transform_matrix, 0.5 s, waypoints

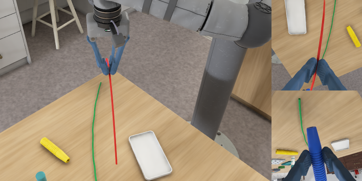R 526 -136 128, 35 66 -66, -88 47 0, 23. L 634 72 303, 0 0 -100, 89 -45 0, 1. Camera 963 625 853, -43 -57 -70, -82 58 4
right matrix: -0.312 -0.883 0.352 0.526 -0.586 0.470 0.660 -0.136 -0.748 0.000 -0.664 0.128; gripper: 0.023
left matrix: 0.451 0.893 -0.001 0.634 0.893 -0.451 -0.002 0.072 -0.002 0.000 -1.000 0.303; gripper: 0.001

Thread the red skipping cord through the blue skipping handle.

right matrix: -0.315 -0.887 0.338 0.534 -0.603 0.462 0.650 -0.122 -0.733 0.001 -0.681 0.149; gripper: 0.014
left matrix: 0.450 0.893 -0.001 0.633 0.893 -0.450 -0.002 0.071 -0.002 0.000 -1.000 0.303; gripper: 0.000
